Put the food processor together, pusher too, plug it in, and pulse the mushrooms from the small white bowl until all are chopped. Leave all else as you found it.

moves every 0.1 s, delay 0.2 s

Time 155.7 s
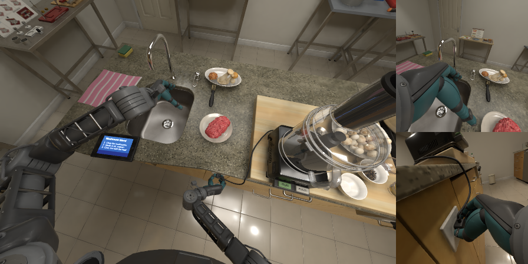C565 R530709269533561572594487469024t517527624i521566625m504565626r487560622e548649185 L478610338558579521533500406096t515512623i521396625m504394626r487393622e379598267

R501500500t498486500i500513500m500511500
Ri500512500m500509501r501507500
Rt499497500i500508499m500505500
Rm500502500r500504500
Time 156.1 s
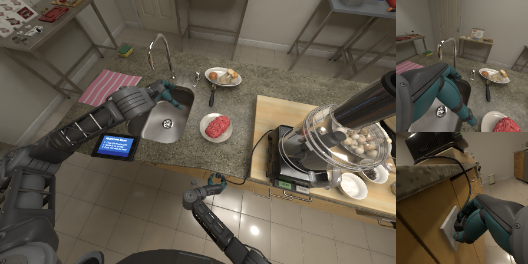C566 R530709269533561572594487469043t515517624i521576625m504574625r487575622e547649185 L478610338558579521533500406096t515512623i521396625m504394626r487393622e379598267

R499499497t500501500i501503500
R498497491i501502500
R497495482500499499500i501501500e506499490
R498494473i500499500e510499484
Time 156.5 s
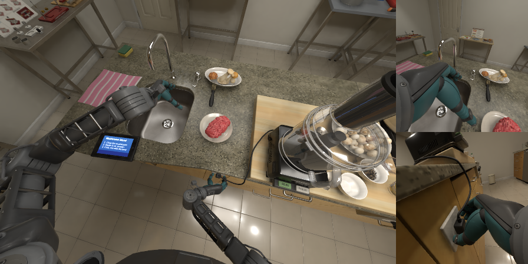C566 R530709269533561572594487469052t515514624i521582625m504579625r487580622e547649185 L478610338558579521533500406096t515512623i521396625m504394626r487393622e379598267

R505495468500497498500i500498501
R514497466500495496500i500497501
R527501468500492493500i500497500
R540504473499490491500
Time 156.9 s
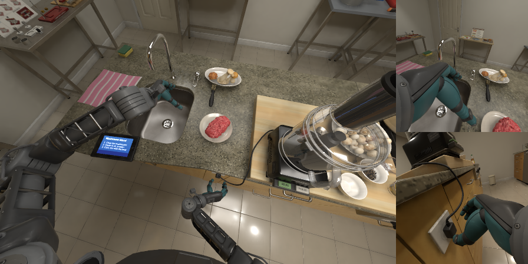C566 R529707259532560573595485471052t515514624i521582625m504579625r487580622e551648177 L478610338558579521533500406096t515512623i521396625m504394626r487393622e379598267

R548505477499488490500e542486473
R550505478499487490500e544483476
R546500475499487490500e547481481
R541492473499487489500
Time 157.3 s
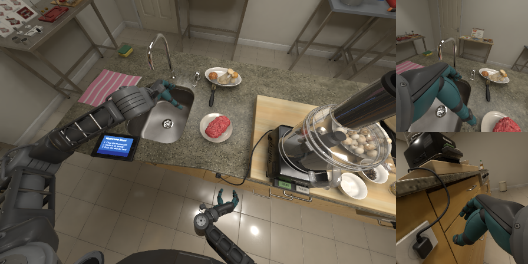C566 R544708247528558577595474485051t515514624i521579625m504579625r487580622e567645166 L478610338558579521533500406096t515512623i521396625m504394626r487393622e378598267

R533482470499486489500
R526474466499485489500
R522468463500485488500
R519464462500485488500
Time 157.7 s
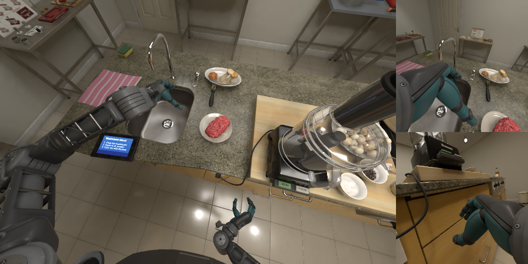C566 R561705235521556580591459505051t515514624i521579625m504579625r487580622e587635158 L478610338558579521533500406096t515512623i521396625m504394626r487393622e378598267

R518463462500486488500e541460495
R518462462500485488500e539459500
R519462463500485487500e536458504
R519463463499485488500
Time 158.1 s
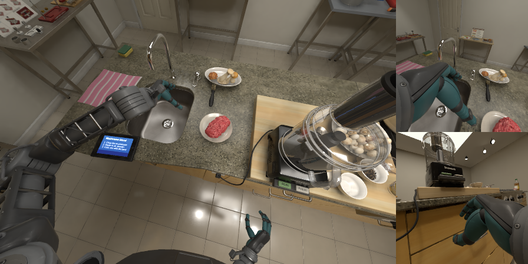C566 R570690219512555583580445525051t515514624i521579625m504579625r487580622e606618153 L478610338558579521533500406096t515512623i521396625m504394626r487393622e378598267

R519463470499485488500
R519463482500485488500
R520462497500485488500
R520462513500485488500
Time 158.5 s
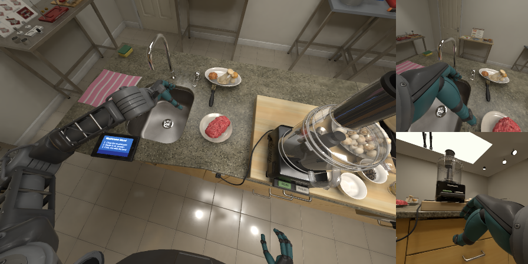C566 R577674203503556583561433543051t515514624i521579625m504579625r487580622e621600156 L478610338558579521533500406096t515512623i521396625m504394626r487393622e379598267

R520463526500485488500
R520463534500485488500
R521462537500485488500
R521462538500485488500
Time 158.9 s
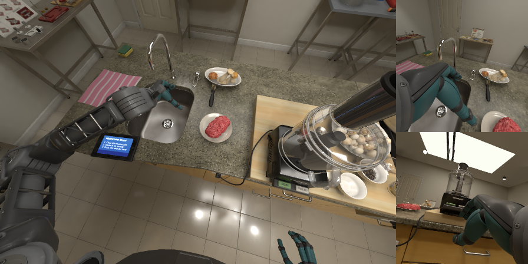C566 R585658207494557582537425555051t515514624i521579625m504579625r487580622e632581170 L478610338558579521533500406096t515512623i521396625m504394626r487393622e378598267

R520463538500485488500e497437549
R520463538499485488500
R519465535499486489500
R516469531500487491500
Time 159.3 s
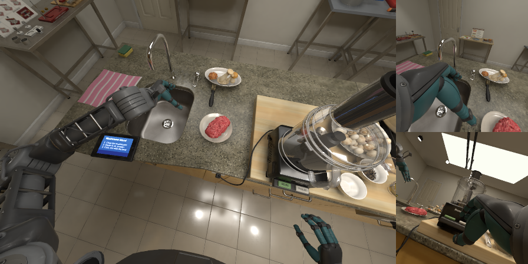C566 R594641223486560579510422562051t515514624i521579625m504579625r487580622e635555192 L478610338558579521534500406096t515512623i521396625m504394626r487393622e379598267

R513476524500490493500e480462518
R509484516500493495500e486473505
R505491509500496497500e492485498
Re498494497
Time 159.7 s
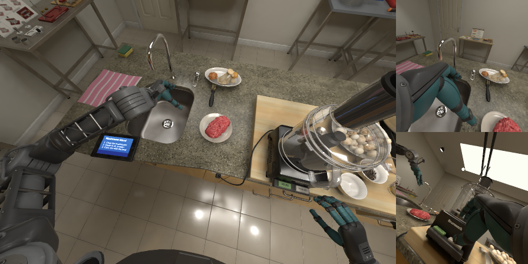C565 R601628236480564575487423563051t515514624i521579625m504579625r487580622e627533206 L478610338558579521533500406096t515512623i521396625m504394626r487393622e379598267

hold
hold
hold
Rt505502501i500504500m500501500
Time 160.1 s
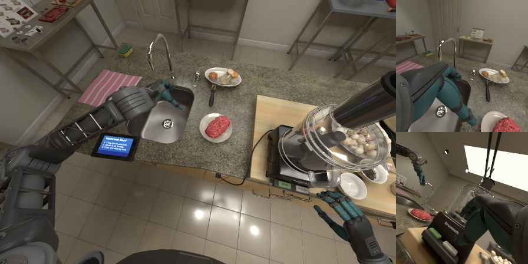C566 R603626238479564574483424562051t515514624i521579625m504579625r487580622e625529205 L478610338558579521533500406096t515512623i521396625m504394626r487393622e379598267

Rt530518498i501516499m500512502r500505500
Rt550540486i503544488m500538499r499517500
Rt548560468i504553478m500558487r497540494
Rt520568456i504543475m501556477r496553482
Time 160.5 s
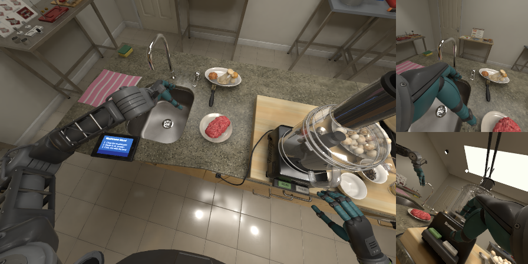C566 R603626238480564574483423562051t533522625i522590625m504587627r487583622e625529205 L478610338558579521533500406096t515512623i521396625m504394626r487393622e379598267

Rt491555461m501536478r497540481
Rt484530479i502511489m500515488
Rt491509494i499499501m500503498
Rt497493506i495478518m499483513r500492506
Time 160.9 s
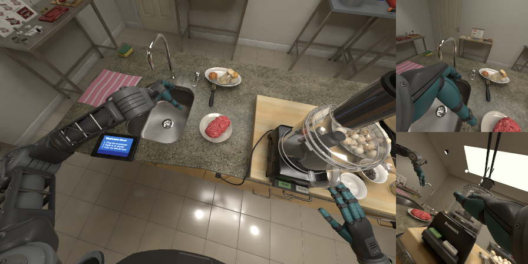C566 R603626238480564574483423562032t565597578i526639601m504650605r483637606e625529205 L478610338558579521533500406096t515512623i521396625m504394626r487393622e378598267

Rt493478513i490446529m499429519r502455518
Rt483465512i491419524m501400487r505414498
R500500501t471456501i497433509m503417459r506415461
Rt472463494i500462499m503462456r505449450
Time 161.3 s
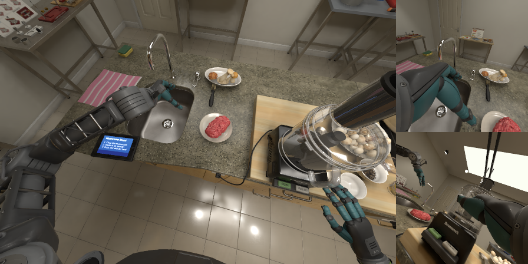C566 R603626238479564574483423562002t554588586i518606624m503605625r484611619e625529205 L478610338558579521533500406096t515512623i521396625m504394626r487393622e379598267

Rt480477494i501487497
Rt491490497i500495499m500498493
Rt496497497i500496499m500499495r500500494
R501504503i500496499m500500496
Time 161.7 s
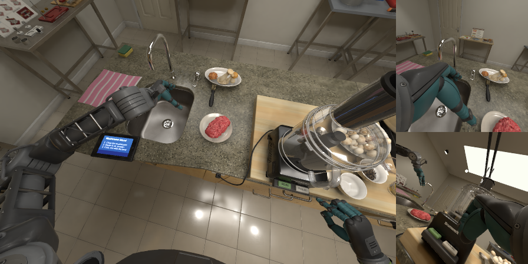C566 R603626238480564574483423562000t524546583i517552626m506544579r490540571e625529205 L478610338558579521533500406096t515512623i521396625m504394626r487393622e379598267

R504512510t498499498
R506522516
R506530519500500499500
R505530515
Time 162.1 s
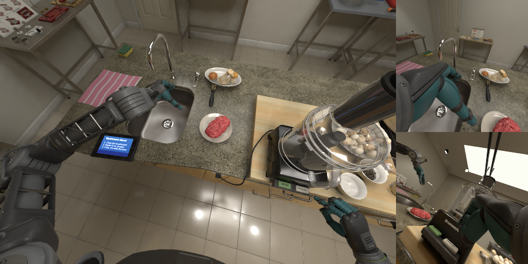C566 R604629241480564574483423562000t521545581i517548625m506544574r490540567e626531204 L478610338558579521533500406096t515512623i521396625m504394626r487393622e379598267

R503523507e509522493
R501516501e506516496
R501513500e505513495
R500509500e503510496
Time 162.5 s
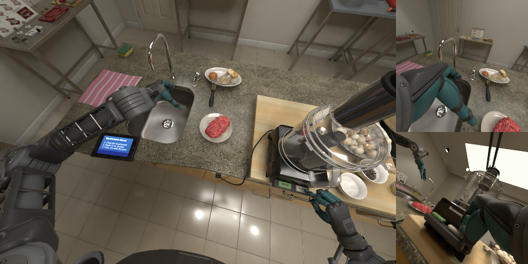C566 R605640246480564574483423562000t521544580i517548625m506544574r490540567e631541200 L478610338558579521533500406096t515512623i521396625m504394626r487393622e379598267

R500505500
hold
hold
hold
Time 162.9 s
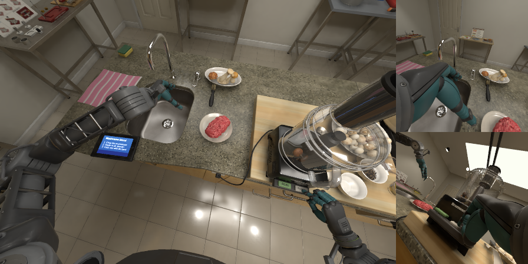C566 R606643246480564574483423562000t521544580i517549625m506544574r490540567e632545198 L478610338558579521533500406096t515512623i521396625m504394626r487393622e378598267

hold
hold
Ri500498499
R500497500
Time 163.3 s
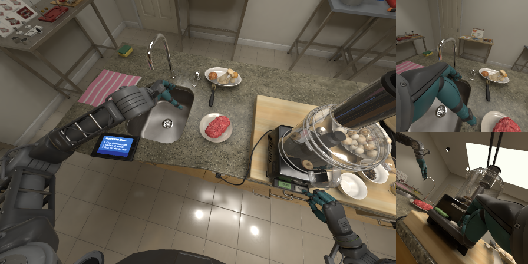C566 R606643246480564574483424562000t521544580i517549625m506544574r490540567e632545198 L478610338558579521533500406096t515512623i521396625m504394626r487393622e379598267

R500490500
R500489500i500500501
Ri500499500
R500502500
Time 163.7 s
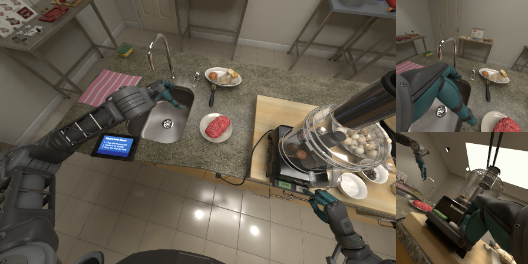C566 R606641246480565574483424562000t521544580i517547624m506544574r490540567e632543199 L478610338558579521533500406096t515512623i521396625m504394626r487393622e379598267

R500510500i500499500
R500511500
hold
R500502500
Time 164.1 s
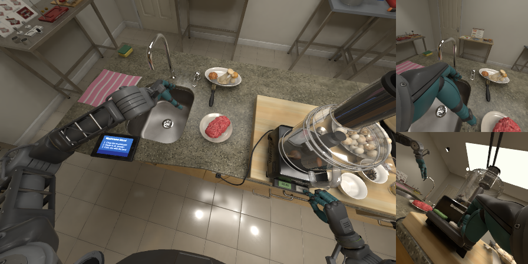C566 R606643246480564574483423562000t521544580i517547624m506544574r490540567e632543199 L478610338558579521533500406096t515512623i521396625m504394626r487393622e379598267

hold
hold
hold
hold
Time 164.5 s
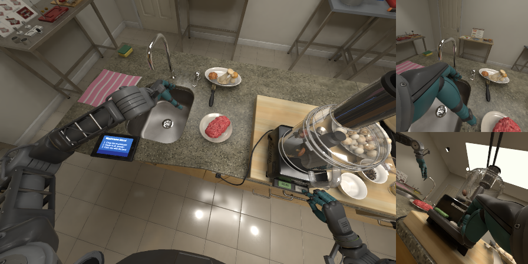C566 R606643246480564574483423562000t521544580i517548624m506544574r490540567e632545198 L478610338558579521533500406096t515512623i521396625m504394626r487393622e379598267

hold
R499497500
R499491500i500501500
R500489500
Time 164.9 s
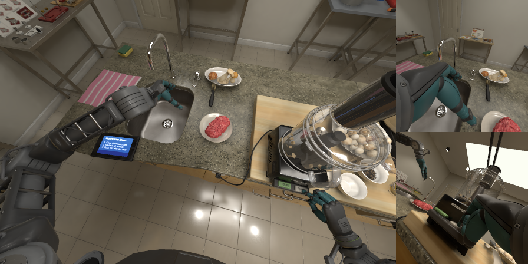C566 R606643246480564574483423562000t521544580i517548624m506544574r490540567e632545198 L478610338558579521533500406096t515512623i521396625m504394626r487393622e379598267

hold
R500502500i500502501
R500510500i500502501
R500511500
